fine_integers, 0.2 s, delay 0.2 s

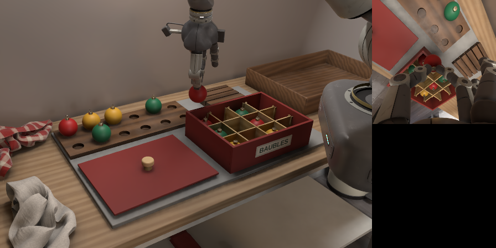R 457 -321 186, 0 -10 -100, -3 -99 10, 8, tips 0 -17 176, 30 109 168, 0 14 178, -30 110 168. Base. Camera 308 712 628, 15 -86 -49, -98 -19 3
45746,-32064,18627,30438,-391,34,797,0,-1743,17553,3034,10936,16813,0,1384,17800,-3034,10973,16838,0,0,0

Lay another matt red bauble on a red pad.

37047,-37188,18685,30319,-497,3,0,0,-1463,17462,3034,10981,16787,0,990,17609,-3034,10993,16815,0,0,3
